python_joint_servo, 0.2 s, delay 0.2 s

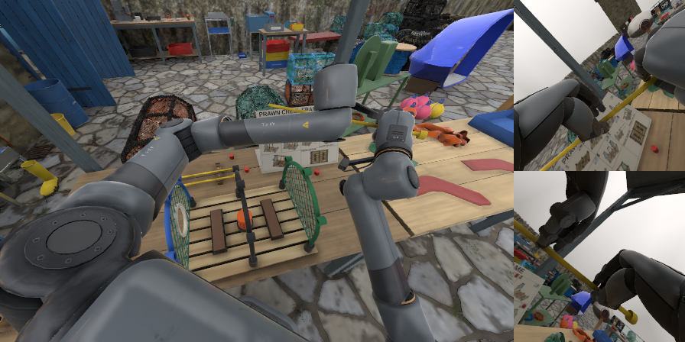R joints 19 12 -25 114 -42 -46 43, 647 -111 387, 87 -9 -49, 50 9 86, 4, tips 17 33 123, 24 54 125, 6 54 124, -13 52 121. L joints 67 41 -54 110 23 -83 68, 652 12 392, 41 0 -91, -91 9 -41, 20, tips 17 -28 123, 25 -64 125, 6 -64 125, -14 -62 120. Torso joints 703. Base. Camera 123 33 657, 61 28 -74, 42 -91 0
right.servo_j([0.329, 0.214, -0.439, 1.986, -0.740, -0.799, 0.757])
right.gripper.move(0.004)
right.move_thumb(0.017, 0.033, 0.123)
right.move_index(0.024, 0.054, 0.125)
right.move_middle(0.006, 0.054, 0.124)
right.move_ring(-0.013, 0.052, 0.121)
left.servo_j([1.172, 0.718, -0.949, 1.918, 0.404, -1.446, 1.188])
left.gripper.move(0.020)
left.move_thumb(0.017, -0.028, 0.123)
left.move_index(0.025, -0.064, 0.125)
left.move_middle(0.006, -0.064, 0.125)
left.move_ring(-0.014, -0.062, 0.120)
torso.move(0.703)
base.move(0.000, 0.000, 0.000)

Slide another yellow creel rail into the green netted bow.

right.servo_j([0.328, 0.212, -0.441, 1.982, -0.746, -0.795, 0.762])
right.gripper.move(0.000)
right.move_thumb(0.019, 0.053, 0.116)
right.move_index(0.023, 0.041, 0.120)
right.move_middle(0.006, 0.050, 0.122)
right.move_ring(-0.013, 0.048, 0.120)
left.servo_j([1.168, 0.788, -0.827, 2.013, 0.554, -1.559, 1.176])
left.gripper.move(0.047)
left.move_thumb(0.017, -0.015, 0.123)
left.move_index(0.027, -0.079, 0.125)
left.move_middle(0.006, -0.079, 0.125)
left.move_ring(-0.015, -0.078, 0.121)
torso.move(0.705)
